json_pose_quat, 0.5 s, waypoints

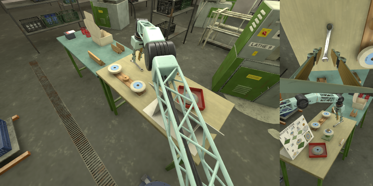R 694 982 77, 5 23 -97, -97 23 0, 45. Camera 34 265 725, 45 45 -77, 71 -70 0
{"arm": {"position": [0.694, 0.982, 0.077], "rotation": [0.091, -0.615, 0.780, 0.074], "gripper": 0.045}}

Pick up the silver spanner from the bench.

{"arm": {"position": [0.693, 0.981, 0.029], "rotation": [0.096, -0.615, 0.779, 0.076]}}
